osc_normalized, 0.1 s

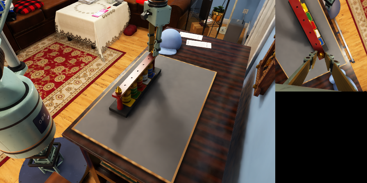R 713 300 165, -1 0 -100, -45 90 0, 36. Camera 622 -562 707, 0 70 -71, 100 0 0

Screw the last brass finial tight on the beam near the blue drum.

[0.000, 0.000, 0.000, 0.001, -0.007, 0.240, 0.59]
